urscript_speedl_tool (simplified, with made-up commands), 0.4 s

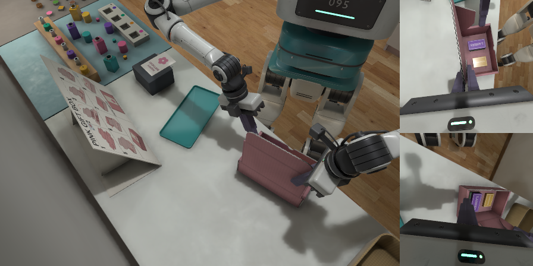R 132 832 528, 35 90 -27, 71 -44 -55, 0. L 221 753 342, -25 94 24, 62 -4 78, 8. Base. Camera 910, -4 84 55, 100 5 0

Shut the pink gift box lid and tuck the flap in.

right: speedl(in_tool([0.000, 0.000, 0.000, 0.00, 0.00, 0.00]), a=5)
right: rq_move(254)
left: speedl(in_tool([-0.066, 0.025, -0.024, 0.00, -0.01, 0.00]), a=5)
left: rq_move(141)
set_base([0.000, 0.000, 0.000])
